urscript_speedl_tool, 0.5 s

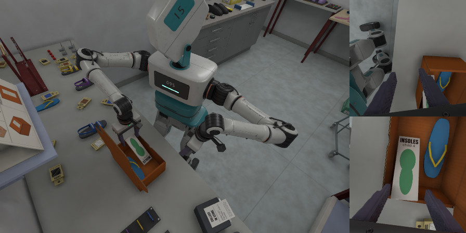R -188 799 511, -2 100 2, -71 0 -71, 76. L 94 713 414, -27 95 16, -53 -1 -84, 50. Base. Camera 1730, 5 76 65, 100 -6 0

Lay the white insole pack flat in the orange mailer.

speedl(in_tool([0.021, -0.001, 0.048, 0.00, -0.10, -0.06]), a=5) # right
rq_move(104) # right
speedl(in_tool([0.000, 0.000, 0.000, 0.00, 0.00, 0.00]), a=5) # left
rq_move(156) # left
set_base([0.000, 0.000, 0.000])
